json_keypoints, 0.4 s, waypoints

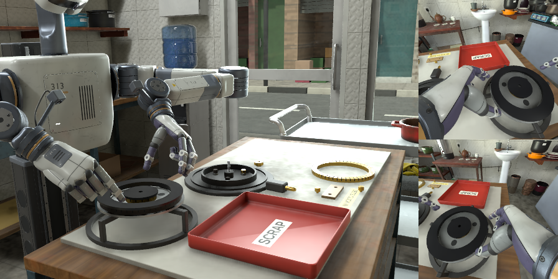R 488 -158 117, -4 58 -82, 100 7 0, 58, tips 15 -3 124, 15 97 126, 7 44 74, -10 40 66, -21 39 59. L 456 35 113, 16 -54 -83, -96 -28 0, 86, tips 15 3 124, 24 -98 126, 6 -99 125, -10 -40 66, -21 -39 59. Base. Camera 1190 -592 406, -67 71 -23, 73 68 -3
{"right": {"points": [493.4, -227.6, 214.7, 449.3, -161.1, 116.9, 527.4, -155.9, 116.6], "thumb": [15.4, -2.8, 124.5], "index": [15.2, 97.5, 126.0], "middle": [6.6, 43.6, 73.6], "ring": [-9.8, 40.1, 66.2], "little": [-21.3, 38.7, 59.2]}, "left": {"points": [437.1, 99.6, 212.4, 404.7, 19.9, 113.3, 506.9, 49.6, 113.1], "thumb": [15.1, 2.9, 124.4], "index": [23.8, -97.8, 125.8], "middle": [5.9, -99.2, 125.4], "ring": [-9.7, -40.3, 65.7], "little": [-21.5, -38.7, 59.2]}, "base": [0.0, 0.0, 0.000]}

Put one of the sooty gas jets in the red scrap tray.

{"right": {"points": [493.0, -227.3, 230.8, 454.7, -160.5, 132.9, 521.3, -156.0, 132.7], "thumb": [15.3, 3.8, 124.9], "index": [15.2, 92.7, 126.4], "middle": [6.6, 43.6, 73.8], "ring": [-9.9, 40.1, 66.3], "little": [-21.0, 38.7, 59.2]}, "left": {"points": [444.7, 142.9, 213.0, 428.7, 85.3, 103.6, 492.1, 109.0, 102.8], "thumb": [15.2, -18.9, 124.4], "index": [23.8, -79.1, 125.5], "middle": [5.9, -80.1, 125.3], "ring": [-9.7, -40.3, 65.8], "little": [-21.3, -38.7, 59.2]}}
